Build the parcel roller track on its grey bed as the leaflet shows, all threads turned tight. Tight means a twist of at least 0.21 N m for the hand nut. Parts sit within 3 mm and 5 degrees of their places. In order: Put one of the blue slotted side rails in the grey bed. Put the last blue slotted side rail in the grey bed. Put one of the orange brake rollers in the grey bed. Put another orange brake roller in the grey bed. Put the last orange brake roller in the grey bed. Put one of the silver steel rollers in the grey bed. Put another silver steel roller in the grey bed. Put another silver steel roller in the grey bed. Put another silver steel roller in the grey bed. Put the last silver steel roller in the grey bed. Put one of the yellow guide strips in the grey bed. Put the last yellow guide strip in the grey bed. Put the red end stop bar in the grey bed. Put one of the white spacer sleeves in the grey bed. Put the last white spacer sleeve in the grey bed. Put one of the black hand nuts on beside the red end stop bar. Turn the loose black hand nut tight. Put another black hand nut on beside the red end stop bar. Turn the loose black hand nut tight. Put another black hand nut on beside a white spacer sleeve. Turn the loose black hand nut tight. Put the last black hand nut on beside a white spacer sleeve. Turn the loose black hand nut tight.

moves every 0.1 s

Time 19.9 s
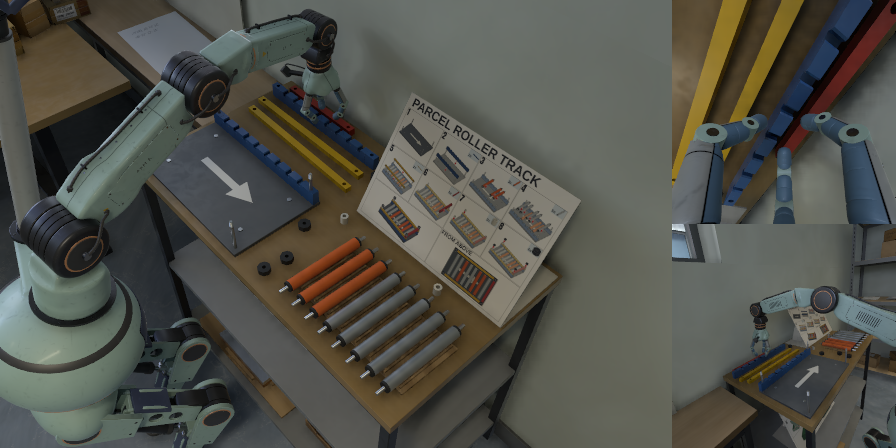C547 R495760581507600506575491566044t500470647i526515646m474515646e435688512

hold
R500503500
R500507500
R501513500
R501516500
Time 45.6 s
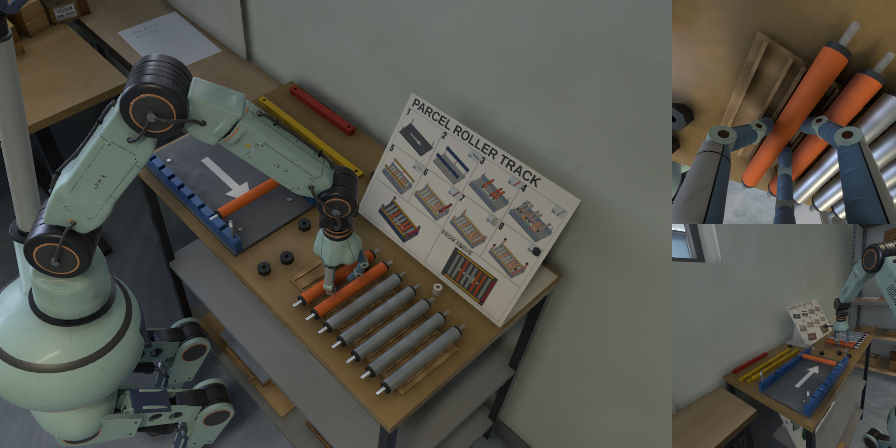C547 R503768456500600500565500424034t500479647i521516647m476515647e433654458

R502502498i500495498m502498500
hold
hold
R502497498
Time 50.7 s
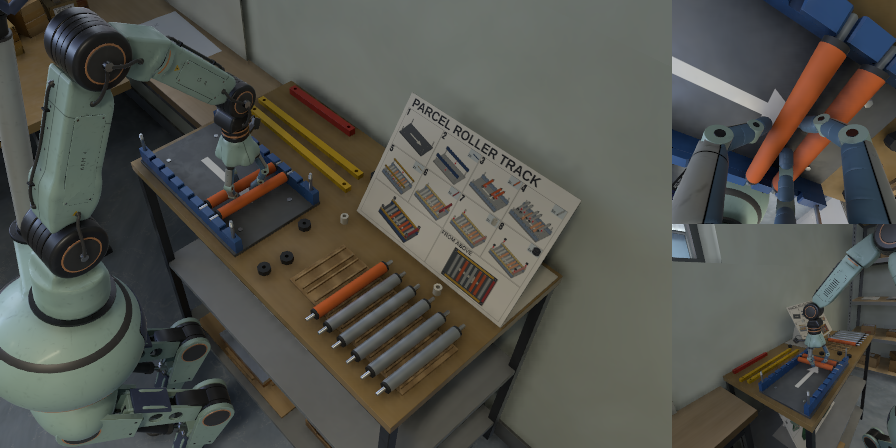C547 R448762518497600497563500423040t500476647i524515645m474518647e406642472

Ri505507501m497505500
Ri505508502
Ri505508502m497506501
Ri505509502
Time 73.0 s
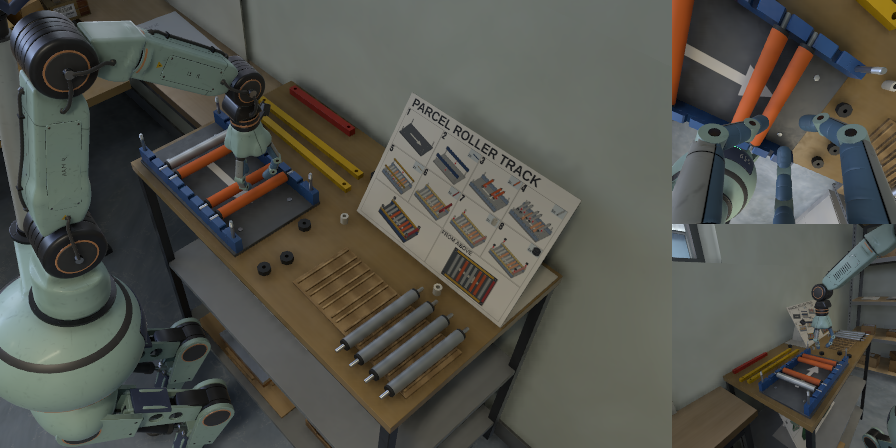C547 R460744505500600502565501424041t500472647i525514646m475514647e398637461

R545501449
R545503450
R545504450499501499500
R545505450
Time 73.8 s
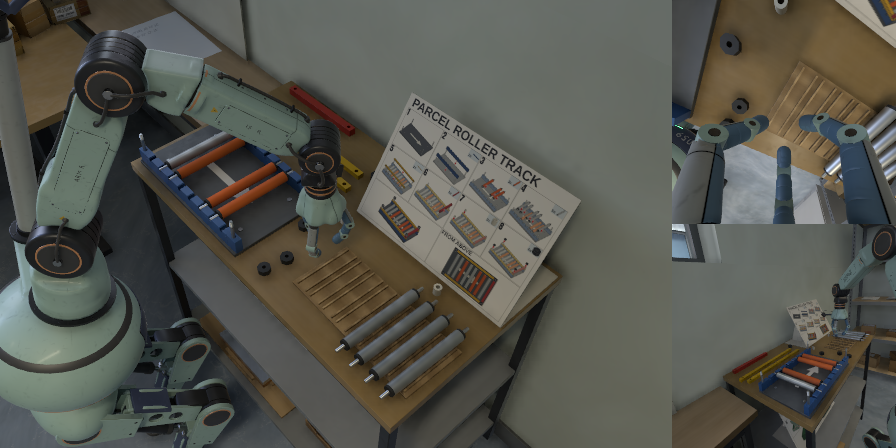C547 R498747461500600502565501424040t500472647i525514646m475514647e418645460

R544511450498500500500
R544513450
R543514452
R540516455
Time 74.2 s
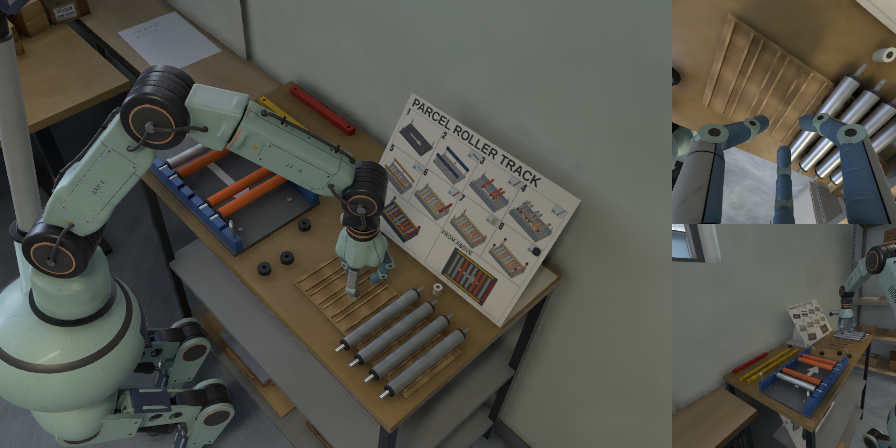C547 R516752440499600500565501424040t500472647i525514646m475514647e435655453

R534518461
R526518472
R515516484
R505512495
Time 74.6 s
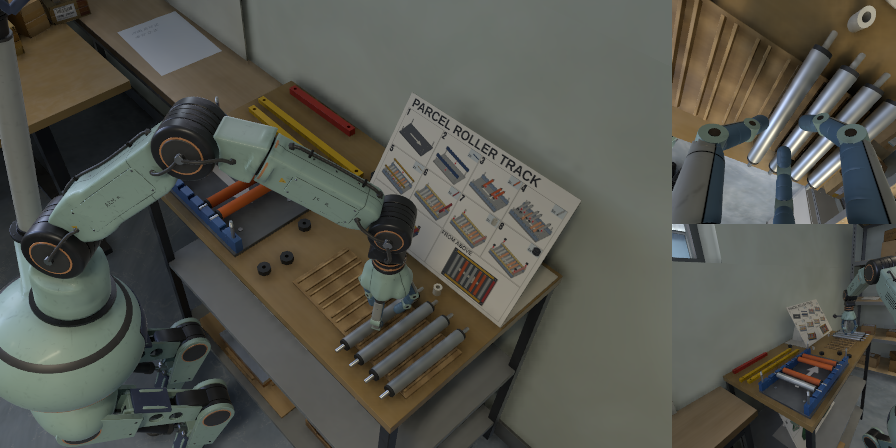C547 R525759430499600500565501424040t500472647i525514646m475514647e446665447

R501507499
hold
hold
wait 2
R500504500
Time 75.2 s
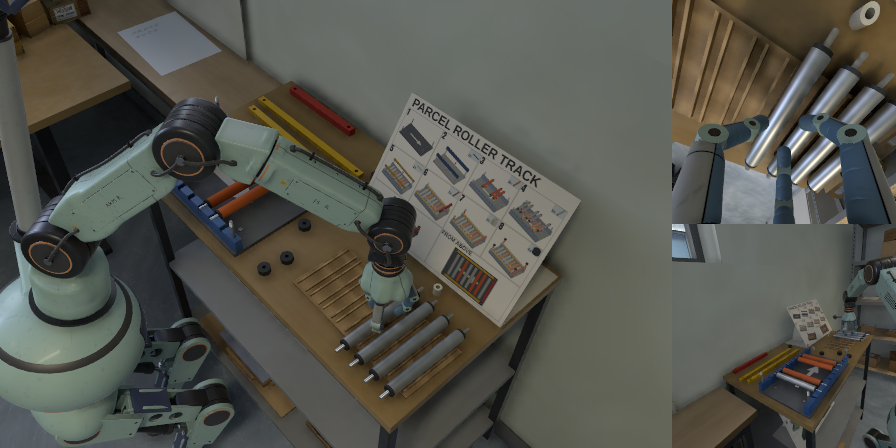C547 R525760430500600500565500424040t500472647i525514646m475514647e446666446

R500508500500501500500
R500513500
R500516500
R500514500
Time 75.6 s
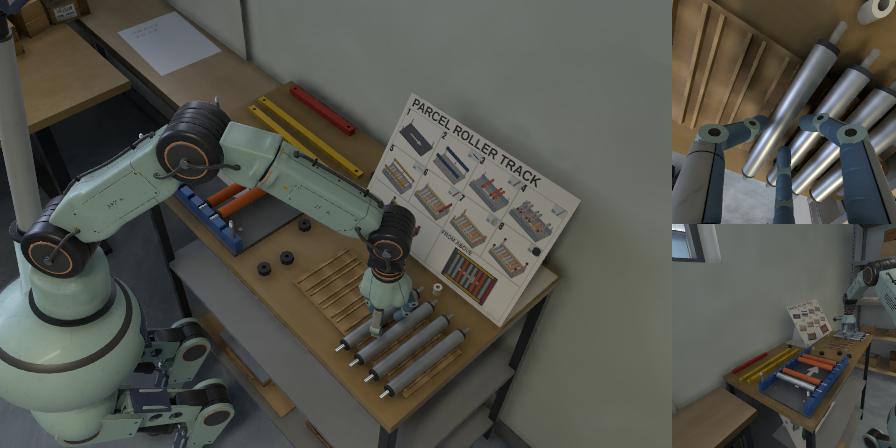C547 R525766430499600500564500423040t500472647i525514646m475514647e448667446

R500509500
R500505500
hold
hold
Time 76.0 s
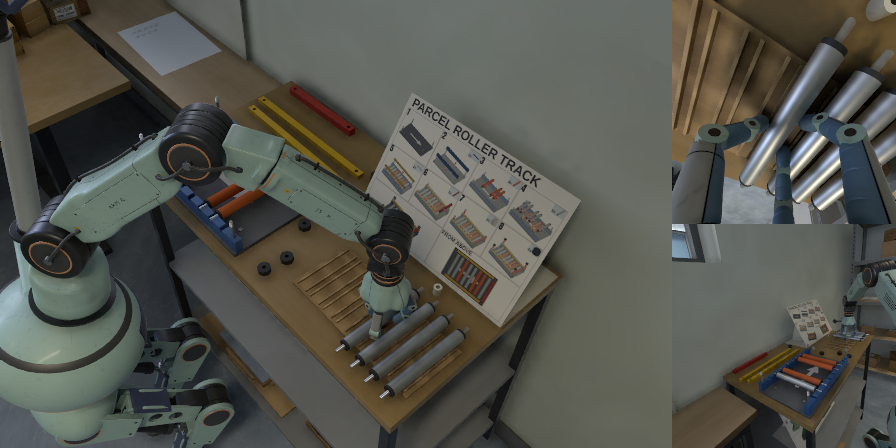C547 R525768430500600500564500423040t500472647i525513646m475513647e449668446

Rt500509503i497500501m503501500
Rt500519496i495501501m504501500
Rt500521493i494501501m506501500
Rt500523489i495500500m506499500
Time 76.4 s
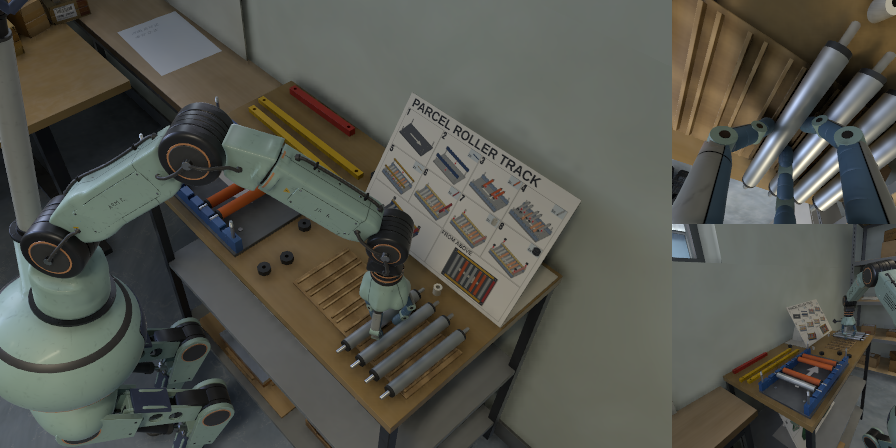C547 R525767430499600500564500423034t500480647i522516648m477517647e449668446

Ri496496499m505496499
Ri497492497m505492498
Ri499489497m504488496
Ri502487496m502485495
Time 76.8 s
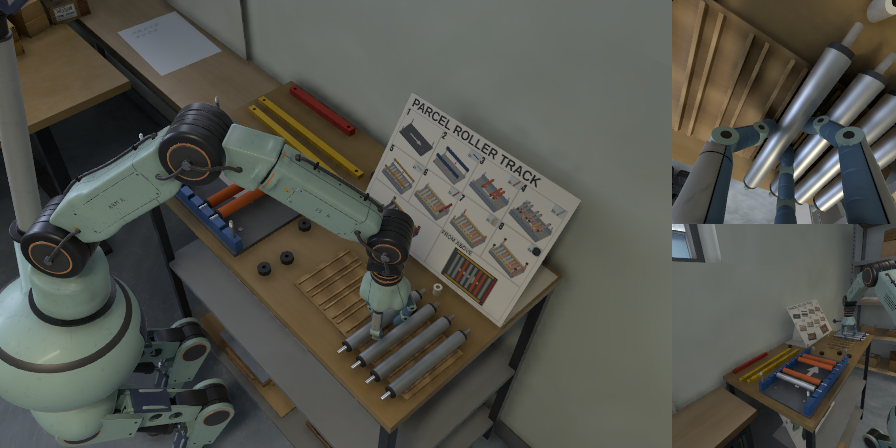C547 R525768430499600500564500423033t500482646i523517647m478517647e449668446

hold
Ri500494499m499494499
Ri500492499m499492499
Ri500489499m498489499
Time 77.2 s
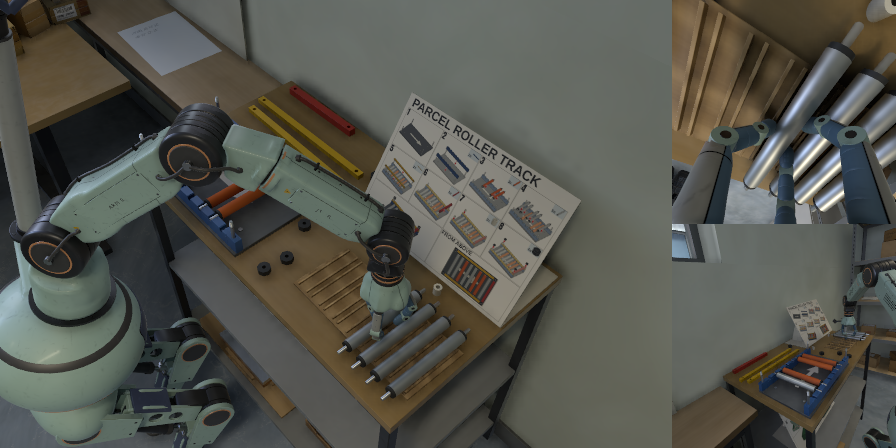C547 R525768430499600500564501423034t500482646i523517647m477517646e449668446

R501501499i500485499m499486500
R500495499i498484498m501485499
R498488501i497484497m502484498
R491476510
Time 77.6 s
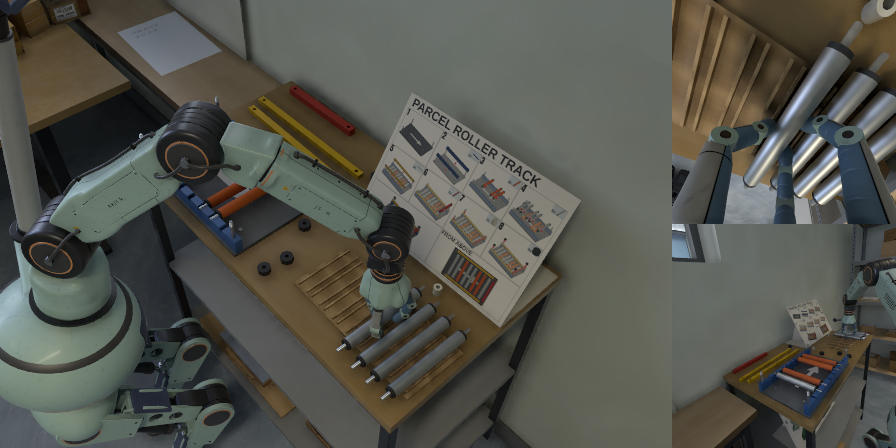C547 R524764430499600500564500423034t500481647i522516648m477516648e448667446

R482468521
R472467533
R464471542
R460476547500499500500
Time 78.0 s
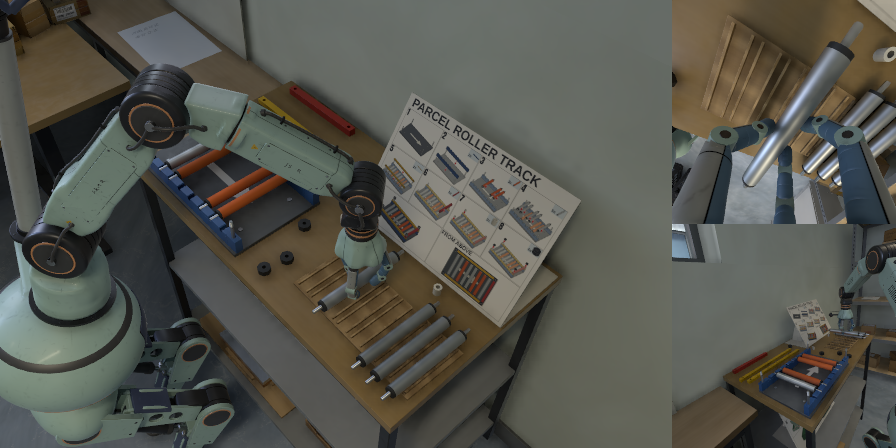C547 R511751445500600500564499423033t500481647i522516648m477515648e435655453

R459480548
R458484548
R457487549501500501500
R457489550
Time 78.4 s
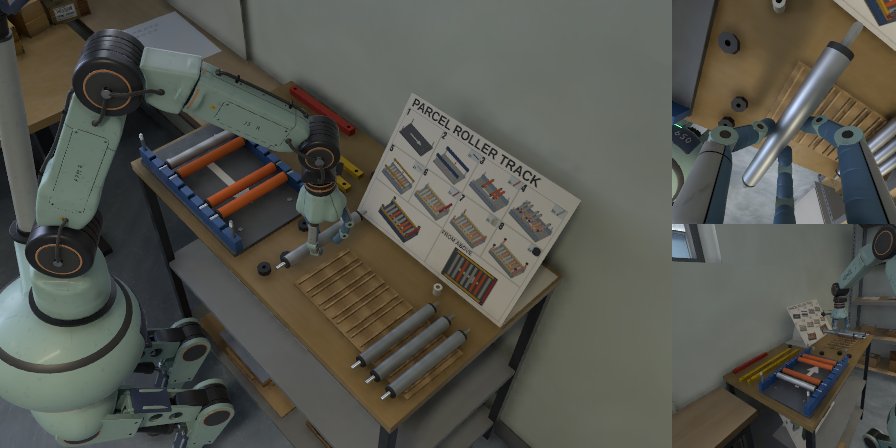C547 R493745466501600500565499424033t500480647i522515648m477515648e418644460

R457490550
R456492550
R456493550
R456495550
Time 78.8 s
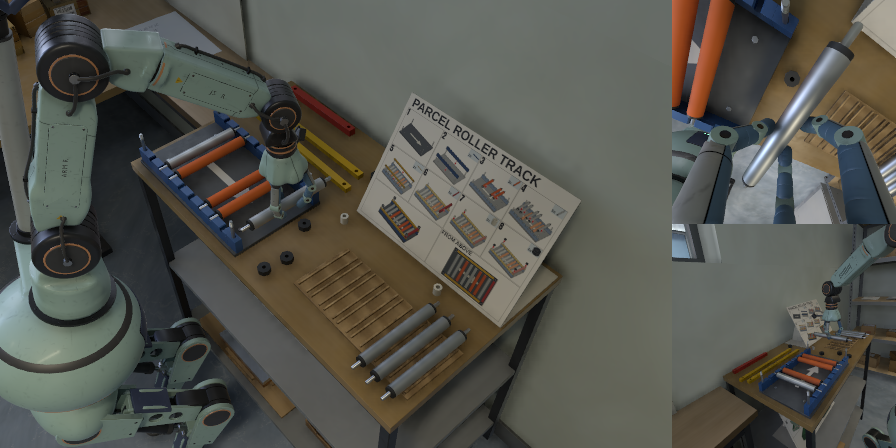C547 R475742488501600499565499424033t500480647i522515648m477515648e403639462

R456496551501499501500
R456497551
R456498551
R456499551
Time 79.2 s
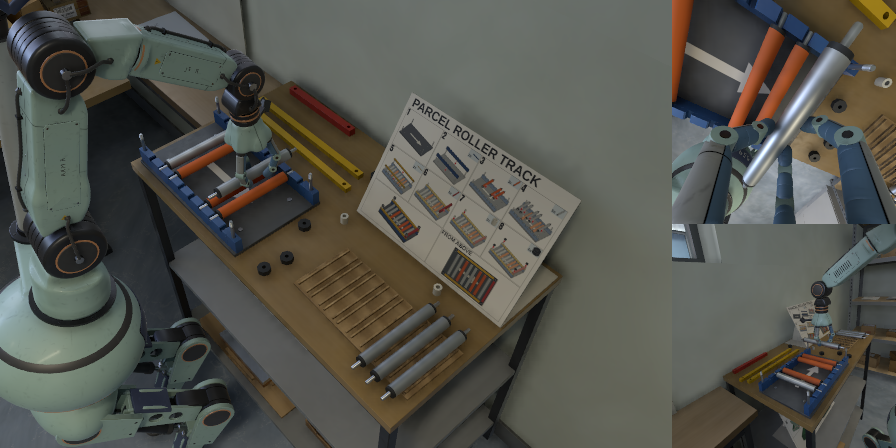C547 R456741509501600499566499424033t500480647i522515648m477515648e397637461

R456500551
R456502551
R457504550
R456506551
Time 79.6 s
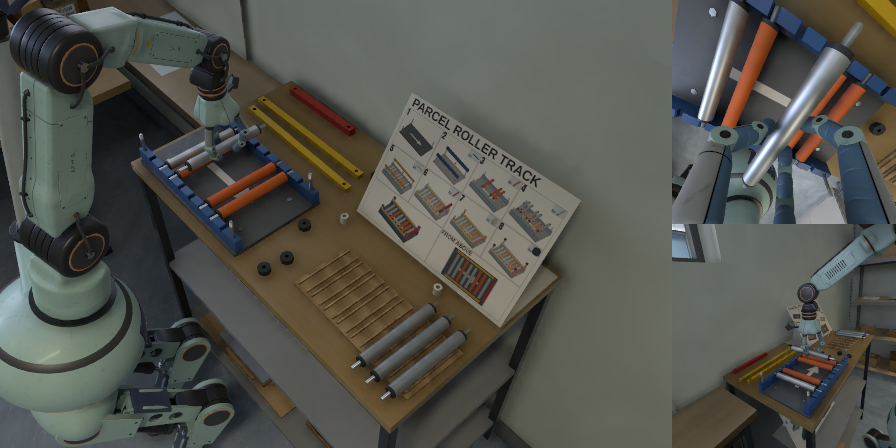C547 R437742531501600499565499424033t500480647i522515648m477515648e398638464

R457508551
R458512550
R459515548
R464521541
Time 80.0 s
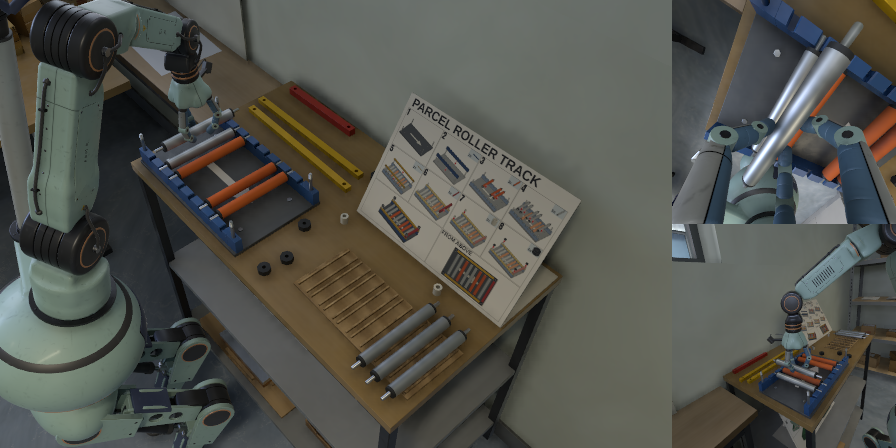C547 R419748552502600500566499424033t500480647i522515648m477515648e400641477

R473525531
R485522518
R495516507
R499509501500500501500
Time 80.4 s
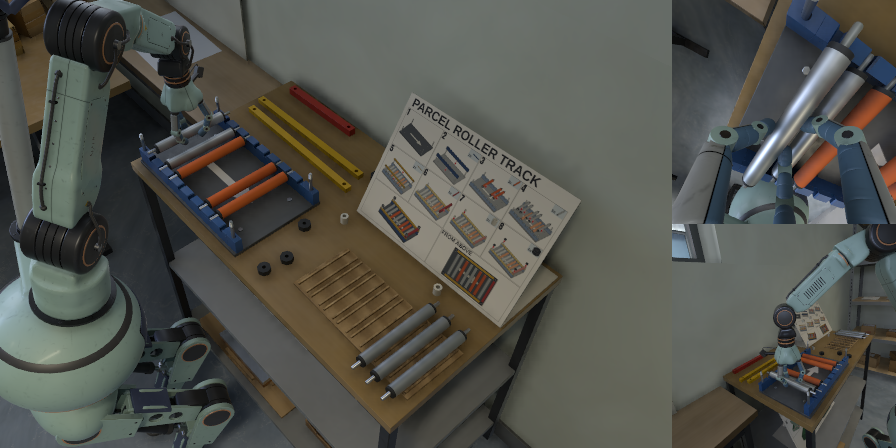C547 R414757558501600500566499424033t500480647i522515648m477515648e400645487

R500503500
hold
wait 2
R500502500500499501500
R500506501500498501500
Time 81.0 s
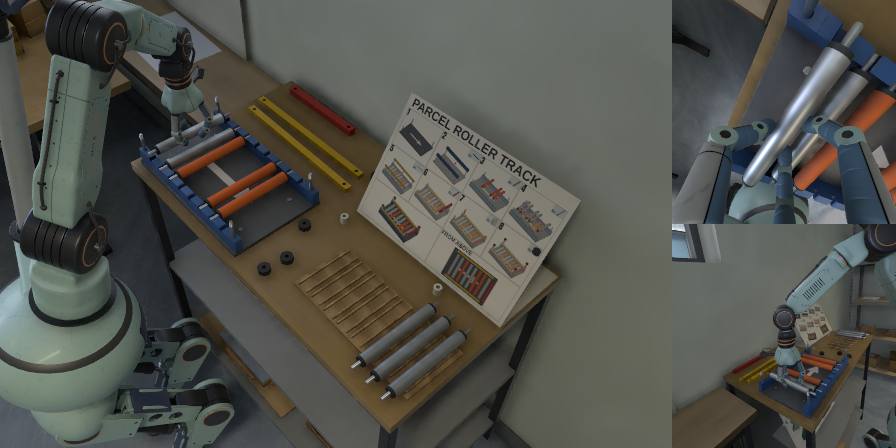C547 R414757558500600500566500425033t500480647i522515648m477515648e401646488

R500508501
R500509500499499500500
R500508499
R500507500
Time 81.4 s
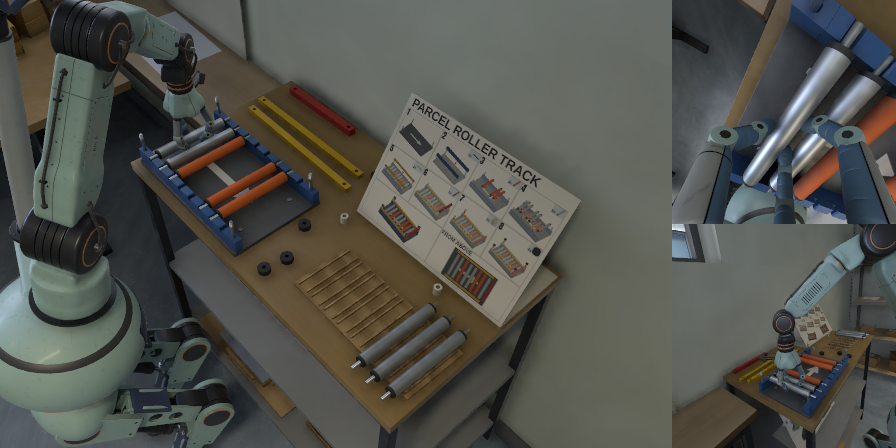C547 R414761559500600499567499426033t500480647i522515648m477515648e401647491

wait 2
R500500500
hold
Rt500514494i501498499m500499499
Rt500505498i500499500
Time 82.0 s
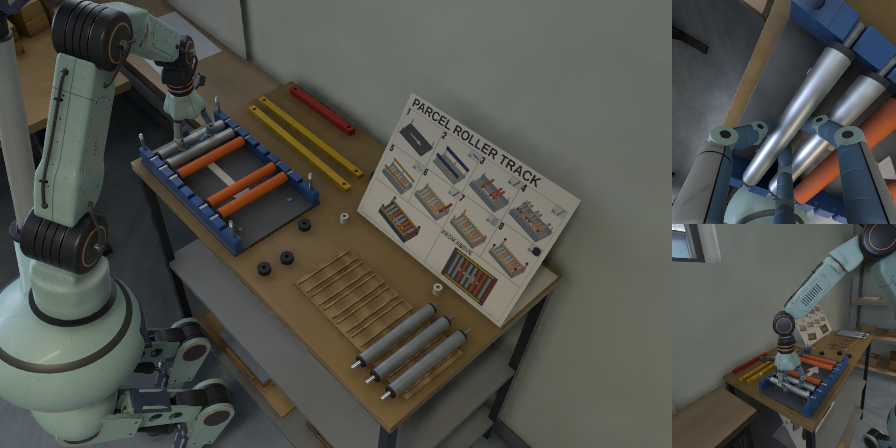C547 R414762559500600499567500426034t500481647i522516648m477516648e402647491

R501500499t500499500i501500500m499500500
R502500498t500496500i503500500m497499500
R502500497t500495500i505501500m495501500
Rt500492499i506501499m495501499
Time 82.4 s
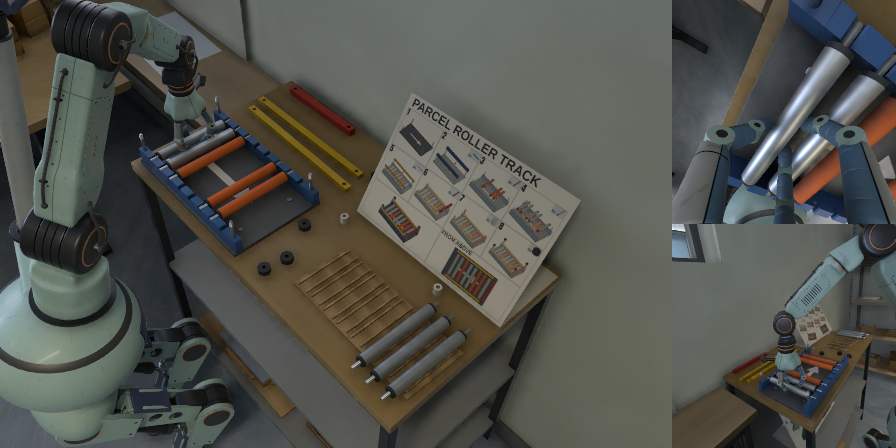C547 R414762558500600499567500426038t500476647i523516647m475515647e402647491

Ri506501499m496501499
Rt500497500
Ri503501500
R501500500t500501500m499501500
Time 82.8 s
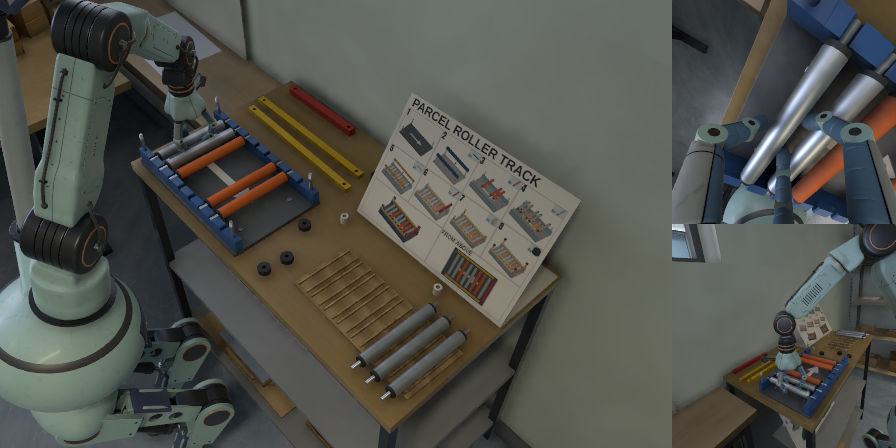C547 R414762558500600499567499426045t500471647i528515646m473514646e402647491

R501494500t500501500i501501501
R502487498m500502501
R507480491i498500501m502500501
R515476482i495498500m504499500
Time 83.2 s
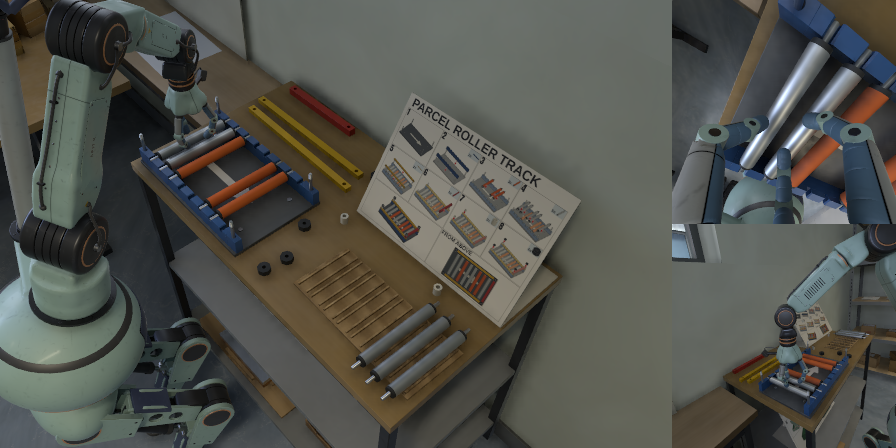C547 R417756555500600499567500426045t500472647i528516647m473516647e401645487

R526478470
R535483460m502499500
R540487454500500500500
R541490452500501500500
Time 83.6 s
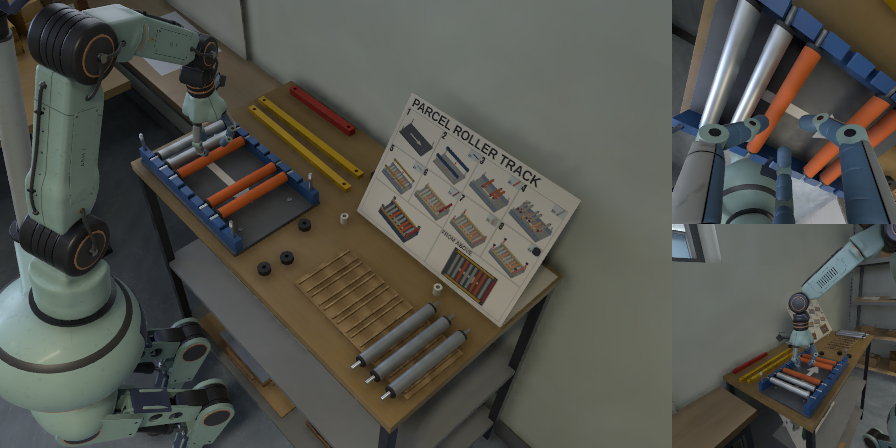C547 R432749537499600500567501426040t500472647i524514647m476515647e401640473

R542493452
R542495452
R542497451499500499500
R543498451
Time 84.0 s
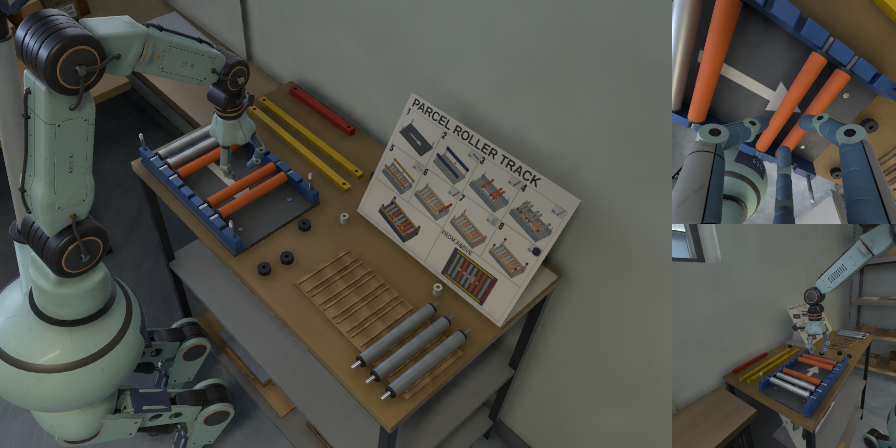C547 R450746516499600500567501425040t500472647i524514647m476514647e399638464

R543499452
R544500451499501499500
R544501451
R543502451
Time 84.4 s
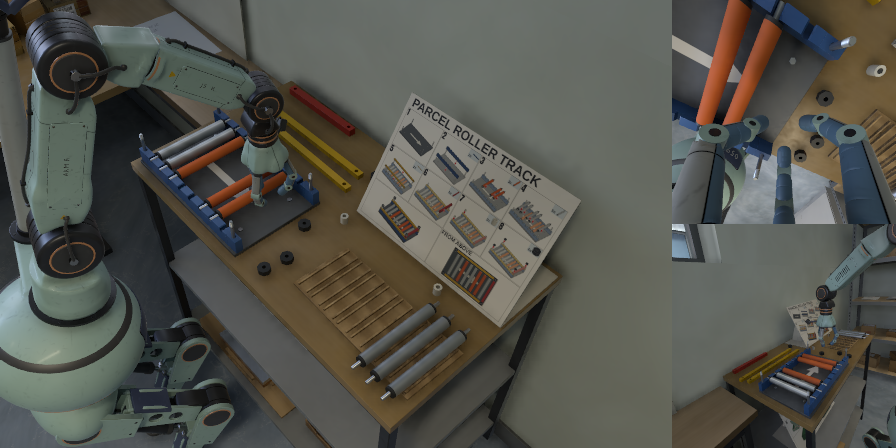C547 R468746495499600500566501425040t500472647i524514647m476514647e401638463

R544502451
R544503451
R544504451
R543505451500501499500
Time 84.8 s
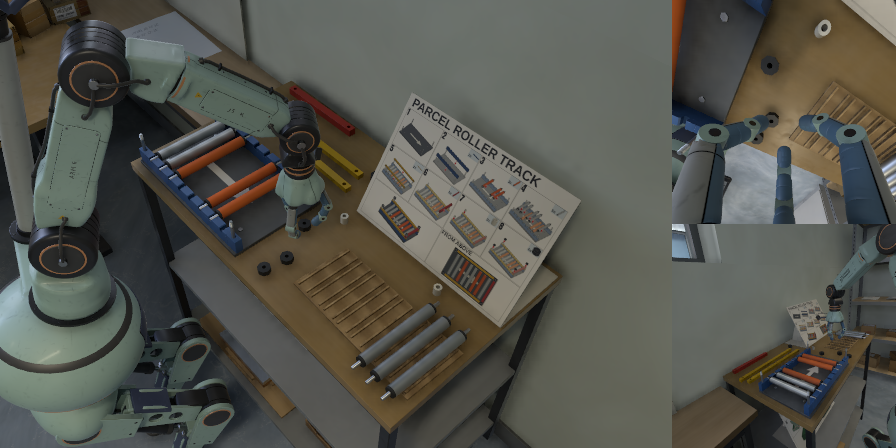C547 R487747474498600500566501425040t500472647i524514647m476514647e411642462

R543505451
R544505451
R544507450
R543508451
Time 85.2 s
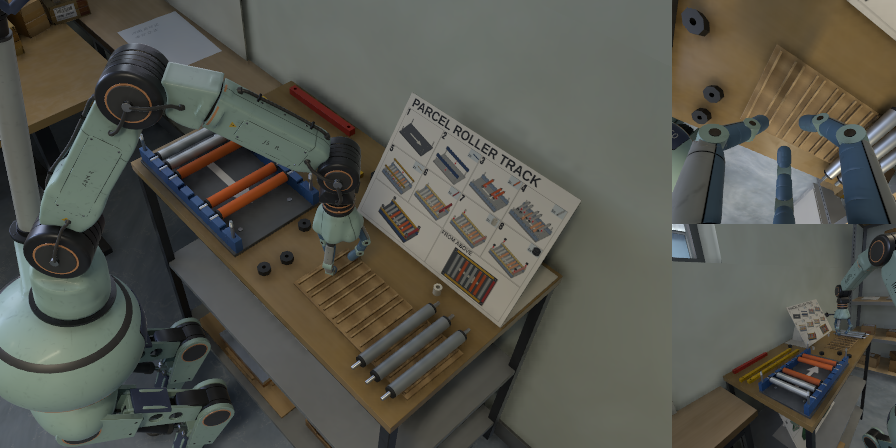C547 R505749452499600501565502424040t500472647i524514647m476514647e426649458

R542508452499501499500
R543509452
R542511452
R540513454
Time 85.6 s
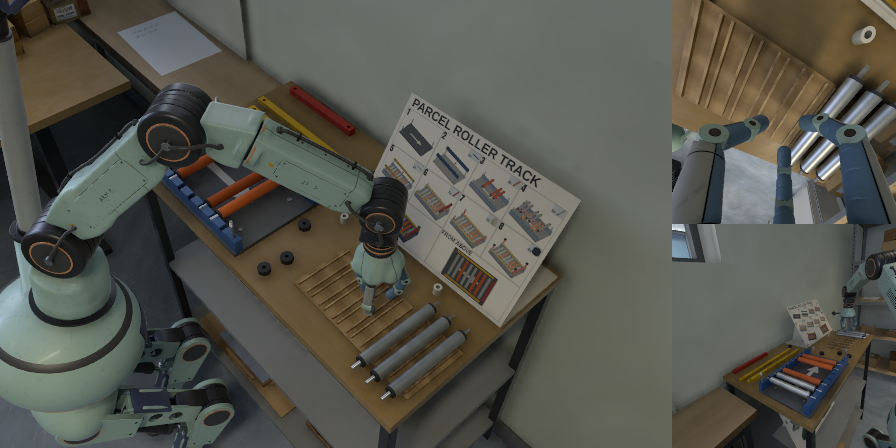C547 R523753431499600501565501424040t500472647i524514647m476514647e441660449

R534515461
R526516471
R515514484
R506512494
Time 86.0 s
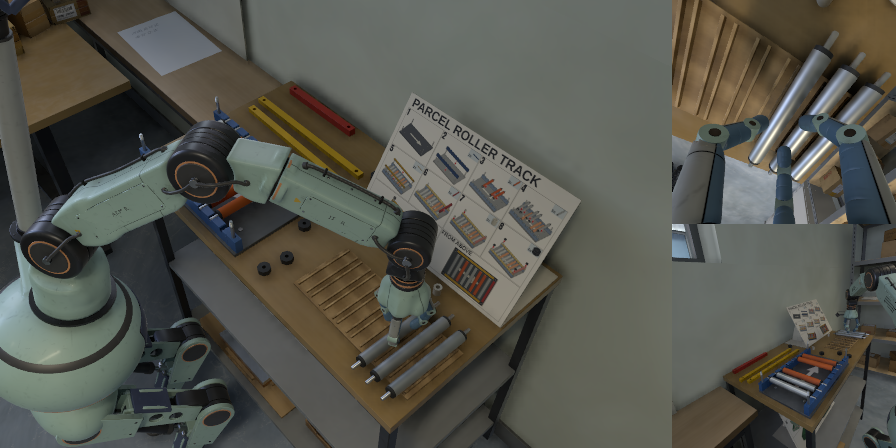C547 R532759421499600500565501424040t500472647i524514647m476514647e452673441

R502507499
R500503500
hold
hold
hold
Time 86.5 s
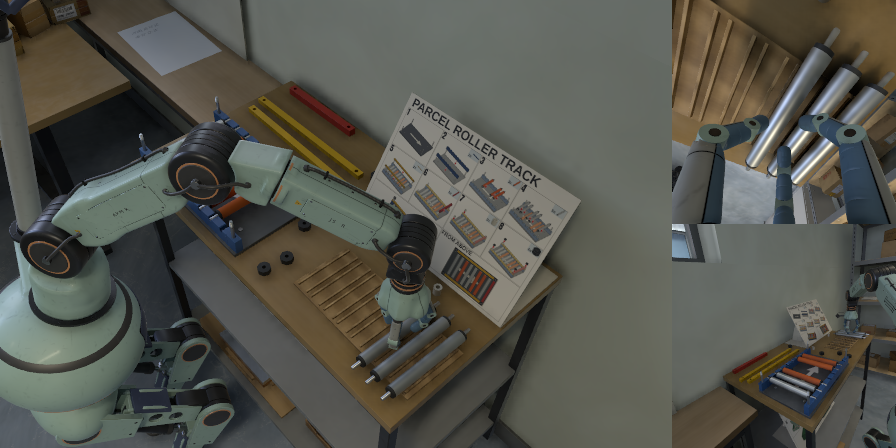C547 R532761421499600500565501424040t500472647i524514647m476514647e452673441

R500503500
R501508500
R501513500
R500516499
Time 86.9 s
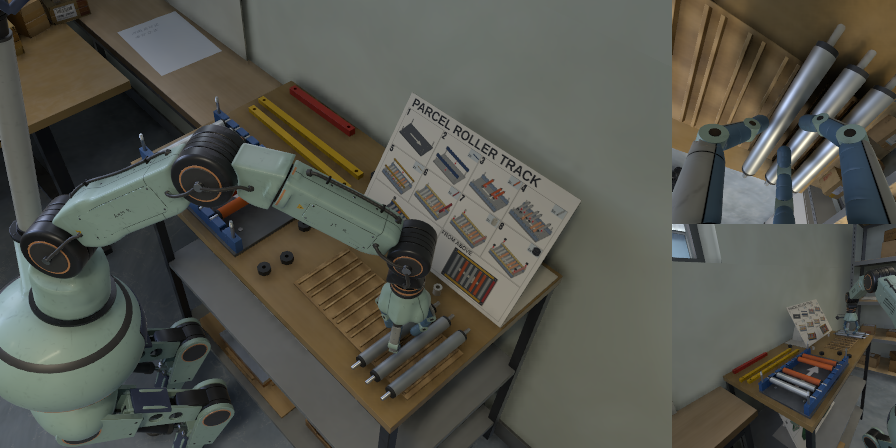C547 R533765421499600500565501424040t500472647i524514647m476514647e453675441

R499514499
R500510500
hold
R501503499
Ri501502500m500503500
hold
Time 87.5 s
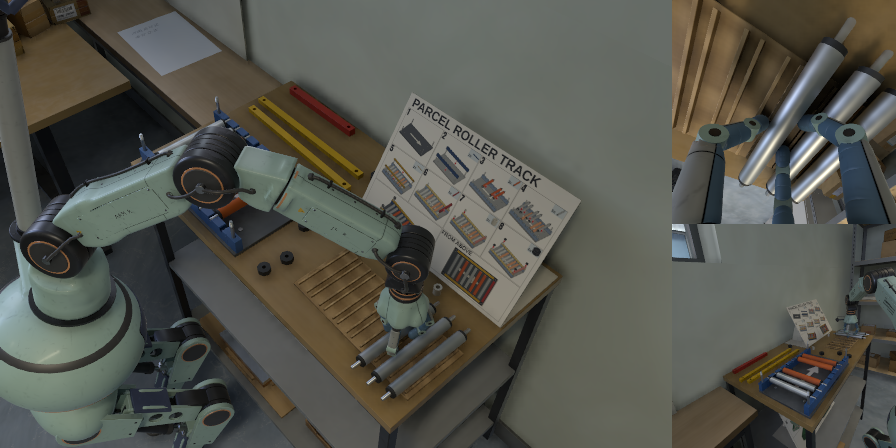C547 R533768421499600500565500424039t500472647i524512646m476512646e454676441

Rt500510500i499501500m502502500
Rt500515498i498502501m503503500
Rt500519495i497502502m504503501
Rt500522492m505503501
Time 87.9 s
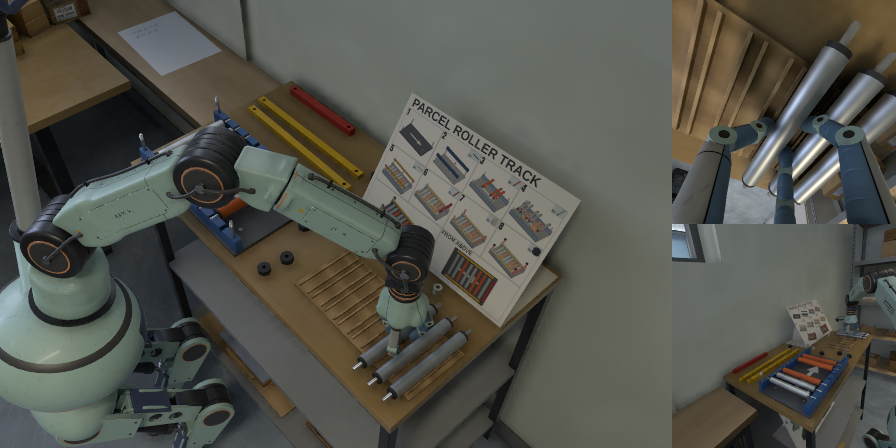C547 R532768421499600500565500424035t500480647i523517648m477517647e454676441

Rt500523490i497498500m505499500
Rt500523488i498493498m504494498
Rt500524486i499487496m503488496
Rt500524485i500485496m502484496
hold
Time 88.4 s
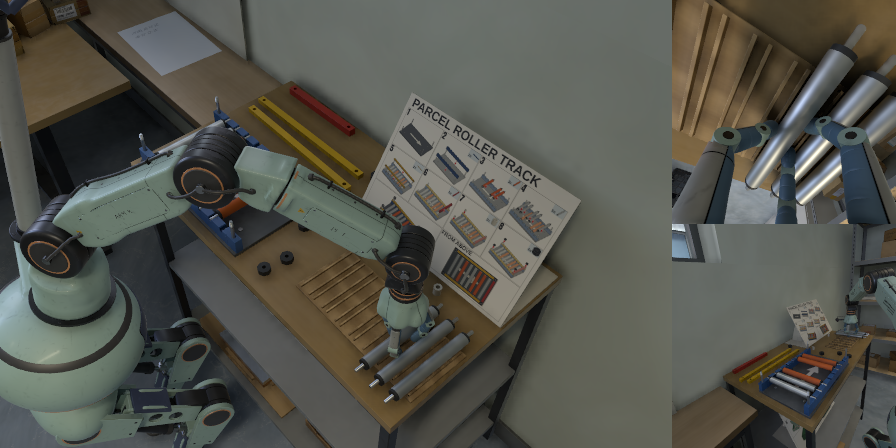C547 R532768421499600500565501424034t500485646i523520647m478519647e454676441

hold
hold
R500496499
R497490502500497499500
